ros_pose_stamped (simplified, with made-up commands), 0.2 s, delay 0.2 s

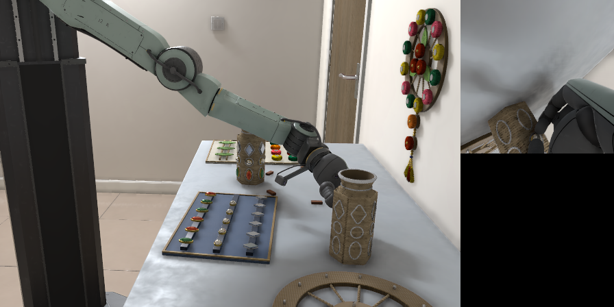R 719 428 67, 79 -61 -5, 48 68 -55, 2, tips 23 41 129, 24 70 131, 8 54 75, -14 52 67. Camera 1261 -188 431, -82 50 -29, 52 85 1
pose: {position: {x: 0.7187, y: 0.4284, z: 0.0672}, orientation: {x: 0.026, y: 0.726, z: -0.400, w: 0.560}}
gripper: {position: 0.0023}
thumb: {thumb_x: 0.0228, thumb_y: 0.0406, thumb_z: 0.1286}
index: {index_x: 0.0244, index_y: 0.0696, index_z: 0.1306}
middle: {middle_x: 0.0081, middle_y: 0.0544, middle_z: 0.0754}
ring: {ring_x: -0.0135, ring_y: 0.0521, ring_z: 0.0673}

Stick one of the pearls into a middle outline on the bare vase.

pose: {position: {x: 0.7194, y: 0.4271, z: 0.0671}, orientation: {x: 0.026, y: 0.726, z: -0.400, w: 0.559}}
gripper: {position: 0.0039}
thumb: {thumb_x: 0.0227, thumb_y: 0.0394, thumb_z: 0.1286}
index: {index_x: 0.0244, index_y: 0.0719, index_z: 0.1306}
middle: {middle_x: 0.0081, middle_y: 0.0539, middle_z: 0.0779}
ring: {ring_x: -0.0135, ring_y: 0.0511, ring_z: 0.0693}
